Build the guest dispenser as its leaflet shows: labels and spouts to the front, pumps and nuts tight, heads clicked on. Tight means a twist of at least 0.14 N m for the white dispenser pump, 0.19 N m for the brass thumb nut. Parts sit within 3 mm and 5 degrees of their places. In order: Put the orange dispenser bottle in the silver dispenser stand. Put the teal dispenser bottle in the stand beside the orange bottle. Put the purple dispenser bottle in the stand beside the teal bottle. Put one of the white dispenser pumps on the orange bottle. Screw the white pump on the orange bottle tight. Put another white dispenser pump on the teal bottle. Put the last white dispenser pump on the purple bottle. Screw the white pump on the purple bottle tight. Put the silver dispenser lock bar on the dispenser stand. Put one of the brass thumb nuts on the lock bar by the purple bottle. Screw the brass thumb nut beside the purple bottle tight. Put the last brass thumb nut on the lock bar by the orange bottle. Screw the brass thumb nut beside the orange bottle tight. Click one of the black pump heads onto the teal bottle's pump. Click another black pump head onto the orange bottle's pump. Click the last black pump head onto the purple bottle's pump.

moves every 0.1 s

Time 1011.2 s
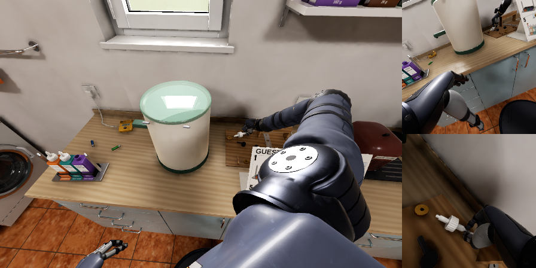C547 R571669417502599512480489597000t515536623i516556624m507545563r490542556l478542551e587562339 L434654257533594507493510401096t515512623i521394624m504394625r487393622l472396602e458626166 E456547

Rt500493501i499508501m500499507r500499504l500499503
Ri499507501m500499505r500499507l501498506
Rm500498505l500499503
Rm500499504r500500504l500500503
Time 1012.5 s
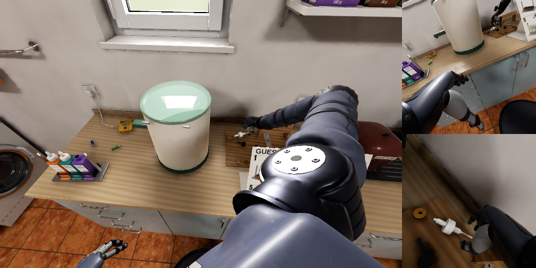C547 R571665417502599512480488597027t515518624i515576625m506543574r490541566l478539560e589559339 L434654257533594507493510401096t515512623i521394624m504394625r487393622l472396602e458626166 E456547

R495490498503499493500
R492490496505498489500
R487490494507496480500
R483490492509495472500
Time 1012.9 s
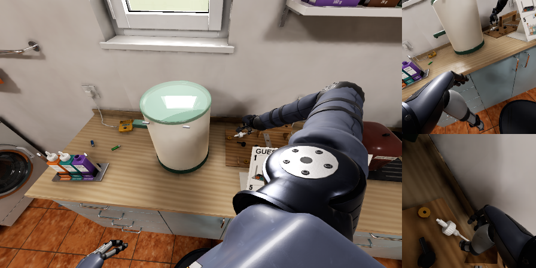C547 R567659415525594522473486595028t515517625i515577625m506543574r490541566l478539560e590556338 L434654257533594507493510401096t515512623i521394624m504394625r487393622l472396602e457626166 E456547

R479492492508496468500e484503513
R480494494505497468500
R482496497502497471500
R486500496500499476500
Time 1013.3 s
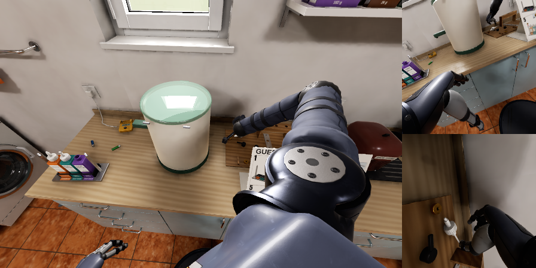C547 R561657413562573529463494593028t515517625i515577625m506543574r490541566l478539560e582558344 L434654257533594507493510401096t515512623i521394624m504394625r487393622l472396602e458626166 E456547

R490503497499500484500
R494506498499500491500
R497505499500500496500
R498502499500500499500
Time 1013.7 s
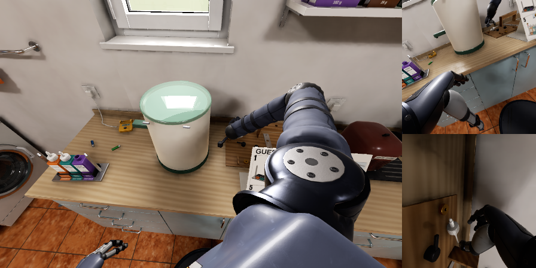C547 R558658412570565528463500593028t515517625i515577625m506543574r490541566l478539560e575562348 L434654257533594507493510401096t515512623i521394624m504394625r487393622l472396602e458626166 E456547

hold
hold
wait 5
R501500501
hold
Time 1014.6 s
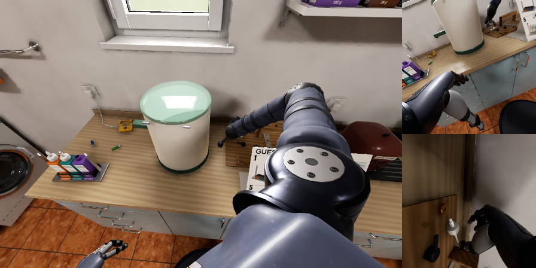C547 R559658412570565528463500593028t515517625i515577625m506543574r490541566l478539560e574562348 L434654257533594507493510401096t515512623i521394624m504394625r487393622l472396602e458626166 E456547

R501500500
hold
hold
R500506500500501498500
R500513500501501497500
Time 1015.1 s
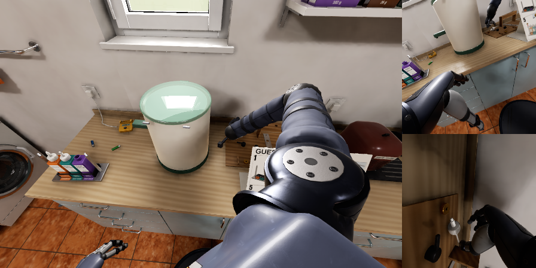C547 R559660412572564527464500593028t515517625i515577625m506543574r490541566l478539560e573562348 L434654257533594507493510401096t515512623i521394624m504394625r487393622l472396602e458626166 E456547

R499518499501501497500
R500520499501501497500
R500517500501501498500
R500512500
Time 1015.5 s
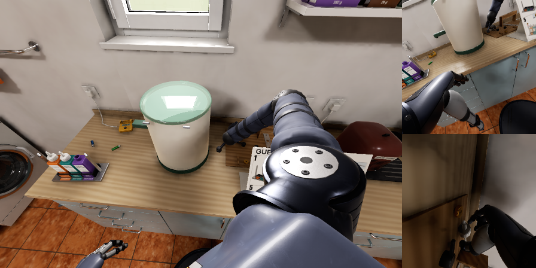C547 R559668412574561527465500594028t515517625i515577625m506543574r490541566l478539560e567568350 L434654257533594507493510401096t515512623i521394624m504394625r487393622l472396602e458626166 E456547

hold
R500501499
hold
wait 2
Rt500510500i500492500
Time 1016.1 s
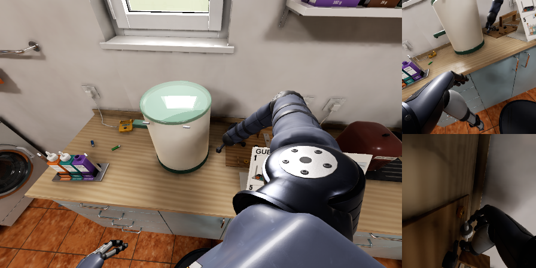C547 R559668412574561527465500594028t515517625i515576625m506543574r490541566l478539560e566569350 L434654257533594507493510401096t515512623i521394624m504394625r487393622l472396602e458626166 E456547

Rt500503500i500498500
Rt500508499i500493499m500500498r500500499l500500499
Rt500505500i500495500m500501500r500499500
Rt500504500
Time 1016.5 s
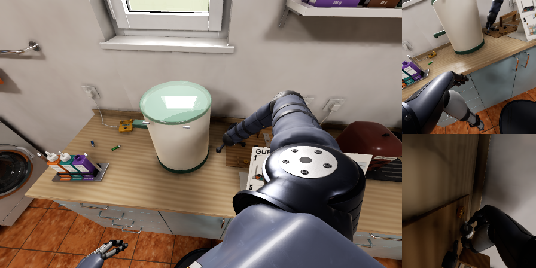C547 R559668412574561527465500594017t515525624i515570626m506544573r490540566l478539559e566569350 L434654257533594507493510401096t515512623i521394624m504394625r487393622l472396602e458626166 E456547

Rt500499500i499500500m500500501r500500501l501500500
Rt500504499i500495499r500501499
Rt501509498i501491498m500500497r500500497l501501498
Rt501512497i502488497m500500497r500500497
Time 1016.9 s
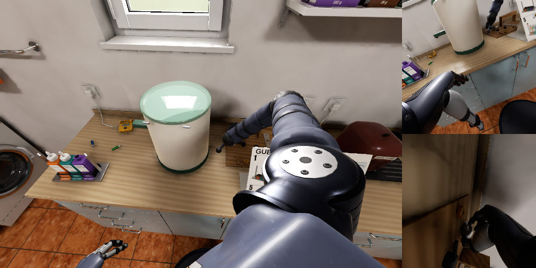C547 R559668412574561527465500594015t515526624i515569625m506544572r490540564l479539558e566569350 L434654257533594507493510401096t515512623i521394624m504394625r487393622l472396602e458626166 E456547

Rm500500497r500500497l501500497
Rt500513497i501487497m500500497r500500497l500500498
Rt501513497m500500497r500500497l500500498
Ri501488497m500500497r500500497l500500498
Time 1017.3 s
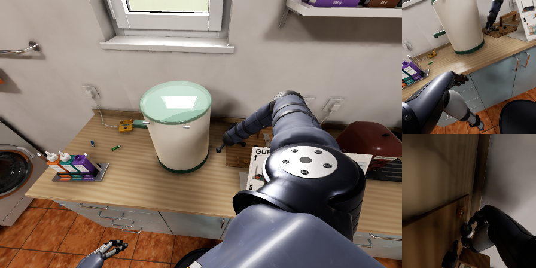C547 R559668412574561527465500594015t515526624i515568625m506544569r490540561l479540555e566569350 L434654257533594507493510401096t515512623i521394624m504394625r487393622l472396602e458626166 E456547

Rm500500497r500500497l500501498
hold
R499494500m500500497r500501498l500501498
R499483500
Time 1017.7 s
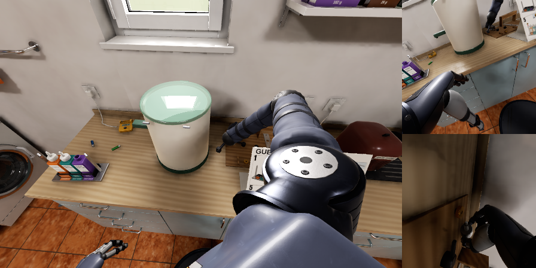C547 R559666412574561527465500594015t515526624i515568625m506544565r490541558l478541553e567569350 L434654257533594507493510401096t515512623i521394624m504394625r487393622l472396602e458626166 E456547

R500469500
R501458500m500501498r500501499l500501499
R502449500
R502441501500501501500
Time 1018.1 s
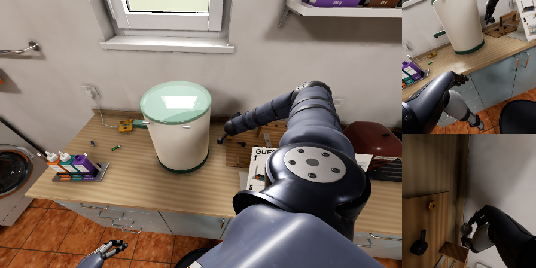C547 R559647412574562527465500594015t515526624i515568625m506545563r490541557l478542551e578560346 L434654257533594507493510401096t515512623i521394624m504394625r487393622l472396602e458626166 E456547

R503436501499501502500r499501499
R503435501499501503500
R502435501499502504500
R501435502498503506500
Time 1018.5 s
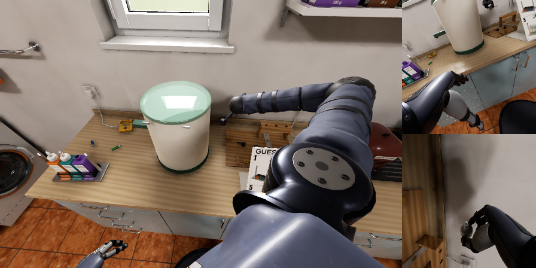C547 R560618412571566525467499595015t515526624i515568625m506545563r490542556l478542551e592552336 L434654257533594507493510401096t515512623i521394624m504394625r487393622l472396602e458626166 E456547

R500434503498504507500
R498434503498504508500
R495435503498504510500e506500494
R492435503497505512500e499501501
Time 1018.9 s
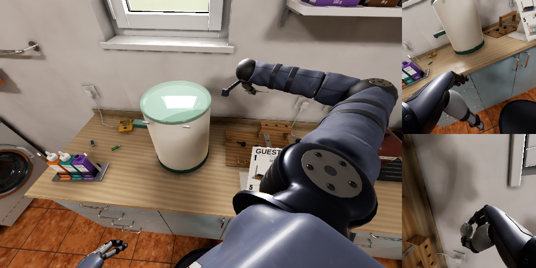C547 R558590413561577518473498596015t515526624i515568625m506545563r490542556l478542551e598550331 L434654257533594507493510401096t515512623i521394624m504394625r487393622l472396602e458626166 E456547

R487436503496507515500
R479439504496508518500
R470446505497509521500
R460455506497511525500e473486523
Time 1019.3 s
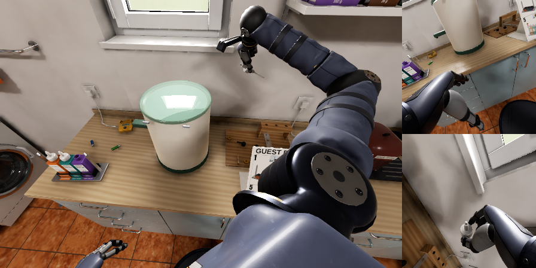C547 R547565414537593508486498599015t515526624i515568625m506545563r490542556l478542551e592548337 L434654257533594507493510401096t515512623i521394624m504394625r487393622l472396602e457626166 E456547

R452465506497512527500e471484522
R446475507498512527500e472483519
R446482508499511525500e475489516
R450484508500510522500e476492514
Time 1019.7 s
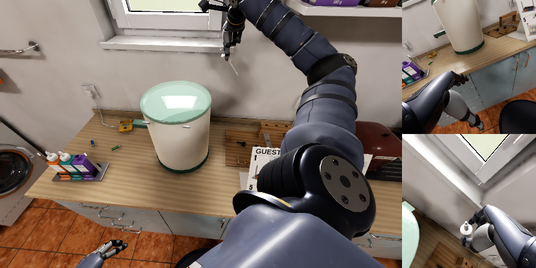C547 R522555417499600501504499600015t515526624i515568625m506545563r490542556l478542551e580542345 L434654257533594507493510401096t515512623i521394624m504394625r487393622l472396602e458626166 E456547

R459487507500508517500e479491511
R470486507501505512500 L500500500
R482489505501503507500
R492495502
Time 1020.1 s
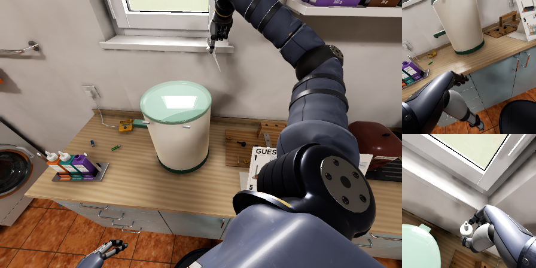C547 R510550420484599502511500599015t515526624i515568625m506545563r490542556l478542551e573538349 L434654257533594507493510401096t515512623i521394624m504394625r487393622l472396602e458626166 E456547

hold
hold
hold
B500500503
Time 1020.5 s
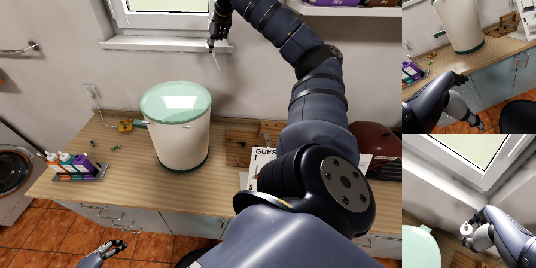C547 R510550420484599502512500599015t515526624i515568625m506545563r490542556l478542551e572538349 L434654257533594507493510401096t515512623i521394624m504394625r487393622l472396602e457626166 E456547

B500500511
B500500523
R498500499 B500500535
B500500546
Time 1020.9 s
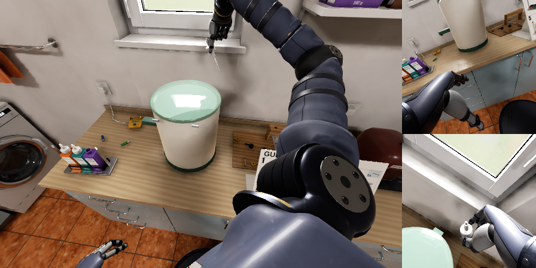C547 R510550420484599502512500599015t515526624i515568625m506545563r490542556l478542551e574538348 L434654257533594507493510401096t515512623i521394624m504394625r487393622l472396602e456626167 E456547

R497499500 L499500499 B500500555
L499500499 B500500563
R499500499 B500500569
R499500499 B500500574
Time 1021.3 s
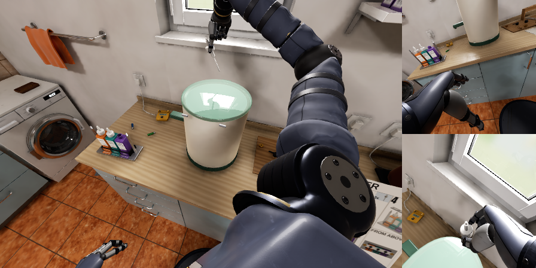C547 R509550420484599502511500599015t515526624i515568625m506545563r490542556l478542551e572538349 L434654257533594507493510401096t515512623i521394624m504394625r487393622l472396602e457626166 E456547

L500500499 B500500576
B500500577
B500500575
B500500572
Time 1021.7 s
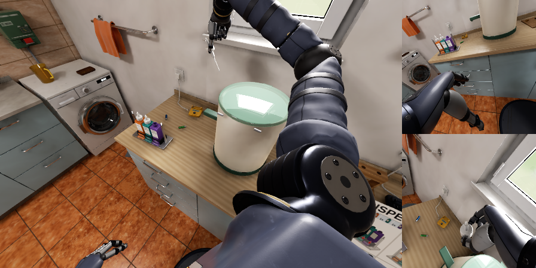C547 R509550420484599502511500599015t515526624i515568625m506545563r490542556l478542551e575538348 L434654257533594507493510401096t515512623i521394624m504394625r487393622l472396602e456626167 E456547

B500500567
Rt500512497i502487497r500501500 B500500560
B500500551
B500500541
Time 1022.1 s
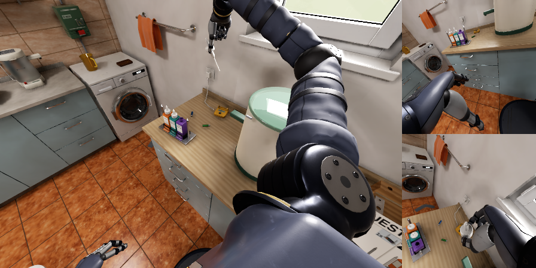C547 R509550420484599502512500599015t514526624i515568625m506545563r490543556l478542551e574538348 L434654257533594507493510401096t515512623i521394624m504394625r487393622l472396602e457626167 E456547

R502499500 B500500530
R503500500 B500500518
R503500500 L501500501 B502500507
R503500500 B511500500
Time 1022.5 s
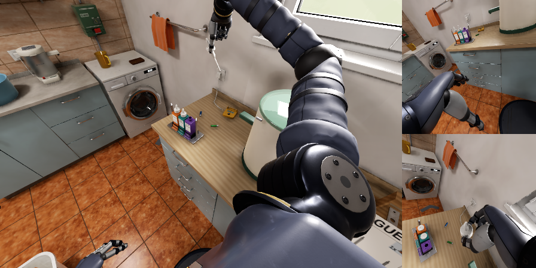C547 R510550420484599502512499599015t514526624i515568625m506545563r490543556l478542551e572538350 L434654257533594507493510401096t515512623i521394624m504394625r487393622l472396602e458626166 E456547

B525500499
B537500499
B539500500
B531500500
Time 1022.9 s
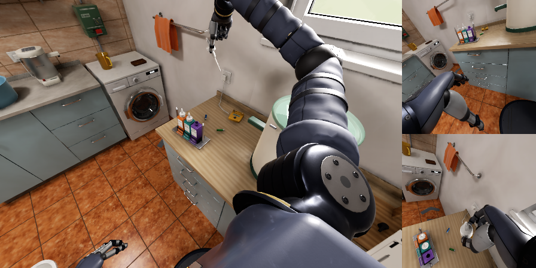C547 R510550420484599502512499599015t514526624i515568625m506545563r490543556l478542551e572538349 L434654257533594507493510401096t515512623i521394624m504394625r487393622l472396602e458626166 E456547

B515500500
R508495492500500501500
hold
hold
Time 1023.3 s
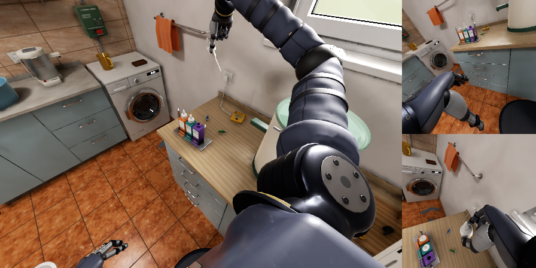C547 R510550420484599502512500599015t514526624i515568625m506545563r490543556l478542551e572538349 L434654257533594507493510401096t515512623i521394624m504394625r487393622l472396602e458626166 E456547

R498500500
L495502505
Rt502512497
hold
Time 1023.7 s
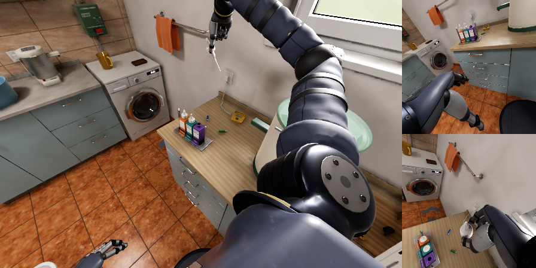C548 R510550420484599501511500599015t514526624i515568625m506545563r490543556l478542551e573538348 L435654257533594507493510401096t515512623i521394624m504394625r487393622l472396602e459626165 E456547

hold
hold
R498506498500501502500
R494515498501501503500
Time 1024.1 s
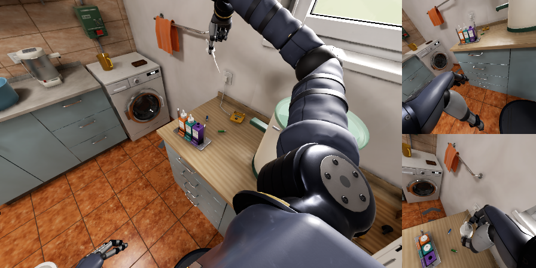C547 R509552419482598502512500599015t515526624i515568625m506545563r490543556l478542551e572539349 L434654257533594507493510401096t515512623i521394624m504394625r487393622l472396602e457626167 E456547

R494524494501502506500
R495531490502504509500
R495541486503505511500
R492549483503505513500
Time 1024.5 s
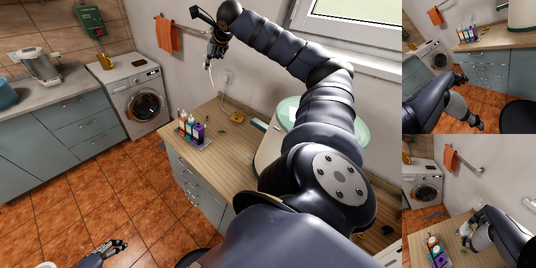C547 R506567415469595508518498598015t515526624i515568625m506545563r490543556l478542551e580544345 L434654257533594507493510401096t515512623i521394624m504394625r487393622l472396602e457626166 E456547

R489556482504506514500
R488558483504506515500
R489557484504505514500
R490553484504505513500
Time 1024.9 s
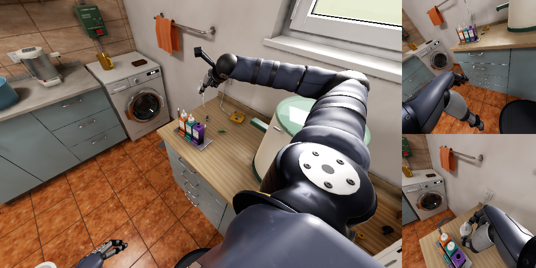C547 R501592408451586517527497596015t515526624i515568625m506545563r490543556l478542551e589549339 L434654257533594507493510401096t515512623i521394624m504394625r487393622l472396602e458626166 E456547

R491544486503504510500
R493535489502503508500
R495526493501502505500
R497519496
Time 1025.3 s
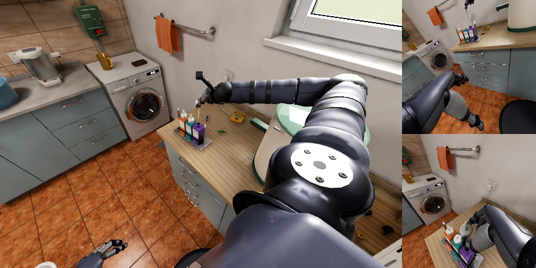C547 R498605404444580521531497595015t515526624i515568625m506545563r490543556l478542551e589551339 L434654257533594507493510401096t515512623i521394624m504394625r487393622l472396602e458626166 E456547

R498510498500501501500
hold
R500500500500500500500
hold
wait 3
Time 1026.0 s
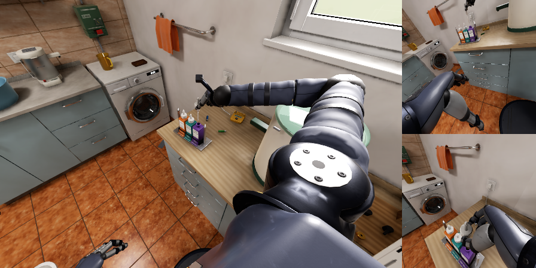C547 R497607404443580521532497595015t515526624i515568625m506545563r490543556l478542551e589552340 L434654257533594507493510401096t515512623i521394624m504394625r487393622l472396602e458626166 E456547

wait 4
L500499500
Re498495501 L500496500e500496500
R500501499e497490502 L500491500e500491500
R499500500e496488503 L500487500e500486500
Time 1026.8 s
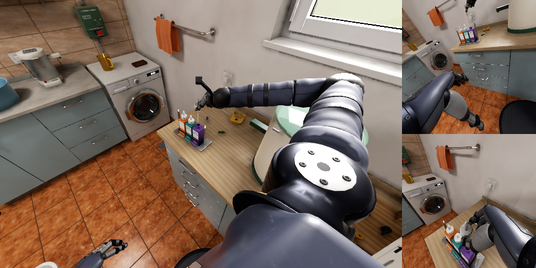C547 R497609404443580522532497595015t515526624i515568625m506545563r490543556l478542551e588552340 L434654257533594507493510401096t515512623i521394624m504394625r487393622l472396602e457626166 E456547

Re496487503 L500485500e500484500
Re496485503 L500483500e500482500
Re496485503 L500482500e500482500
Re495486503 L500483500e500483500
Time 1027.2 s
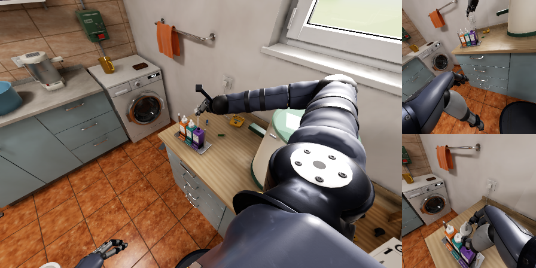C547 R497618404443580521532497595015t515526624i515568625m506545563r490543556l478542551e586554341 L434654257533594507493510401096t515512623i521394624m504394625r487393622l472396602e457627166 E456547

Re496487503 L500485499e500485500
R500499500e497490502 L500488499e500488500
Re498494501 L500492500e500491500
R500499499
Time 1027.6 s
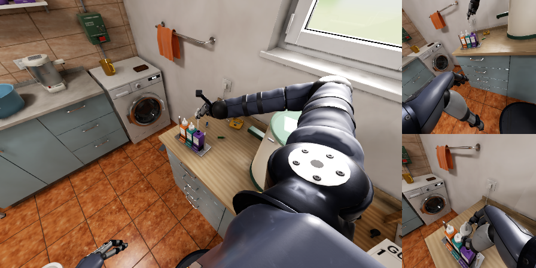C547 R497623404443580521532497595015t515526624i515568625m506545563r490543556l478542551e585554342 L434654257533594507493510401096t515512623i521394624m504394625r487393622l472396602e458626166 E456547

hold
R500499500
hold
hold
R500507500501500500500
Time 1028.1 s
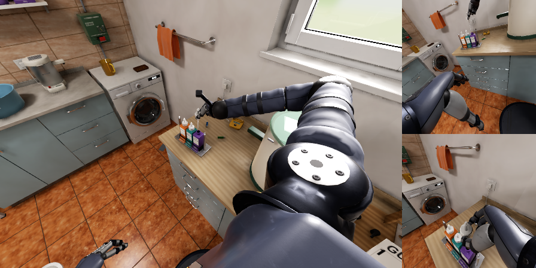C547 R497622404443580522532497595015t515526624i515568625m506545563r490543556l478542551e585554342 L434654257533594507493510401096t515512623i521394624m504394625r487393622l472396602e458626166 E456547

R500515501
R499522501
R500526500
R500528500
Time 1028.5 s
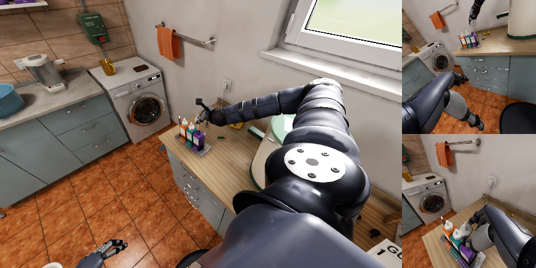C547 R497633404443579522532496595015t515526624i515568625m506545563r490543556l478542551e582557344 L434654257533594507493510401096t515512623i521394624m504394625r487393622l472396602e458626166 E456547

R500529500
R500529499
R500528499e487510506
R500526500e487508506
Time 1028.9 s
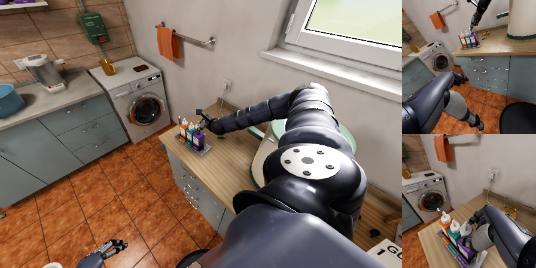C547 R497646404443579522532496595015t515526624i515568625m506545563r490543556l478542551e577561347 L434654257533594507493510401096t515512623i521394624m504394625r487393622l472396602e457626166 E456547

R500523500
R501518500
R500512500
R500506499
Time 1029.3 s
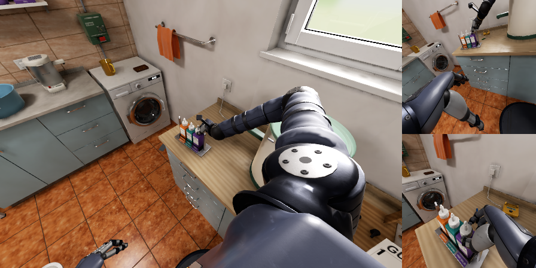C547 R497652404443579522532496595015t516526624i515568625m506545563r490543556l478542551e573565348 L434654257533594507493510401096t515512623i521394624m504394625r487393622l472396602e458626166 E456547

hold
hold
hold
R500500501
hold
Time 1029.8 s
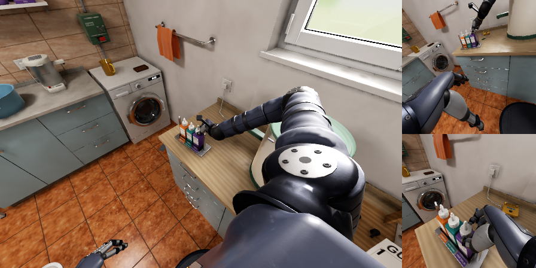C547 R497652404443579522532496595015t516526624i515568625m506545563r490543556l478542551e573565348 L434654257533594507493510401096t515512623i521394624m504394625r487393622l472396602e457626166 E456547

hold
R500501500
R500500500
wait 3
Rt500509498i501491498
Rt500502500i500497500
Rt500499500i500501500
Rt500498500i500502500
Rt500497500i500503500
Rt500496500i500504500m500500501
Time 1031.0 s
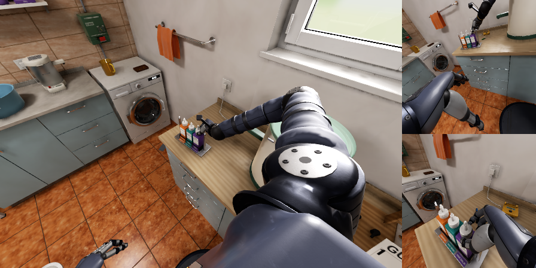C547 R497652404443579522532496595019t516523624i515570626m506545563r490543556l478542551e573565348 L434654257533594507493510401096t515512623i521394624m504394625r487393622l472396602e457626166 E456547

Rt500496500i500504500m500499505r500498504l500500503
Rt499497500m500500506r500499504l501498505
Rm500500506r500497504l500499503
Ri500501500m500500506r500499505l501498504
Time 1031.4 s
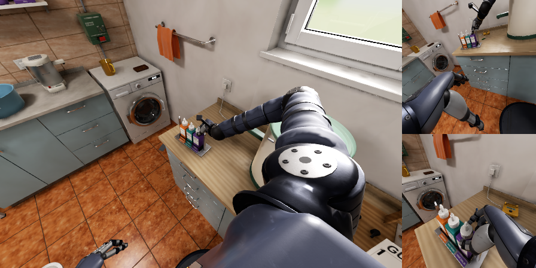C547 R497652404443579522532496595025t515520624i515574626m506544568r490541560l478540555e573565348 L434654257533594507493510401096t515512623i521394624m504394625r487393622l472396602e457626166 E456547

Rm500499505r500499505
Rr500501503l501499503
Rr500500502l500500502
Rm500500501
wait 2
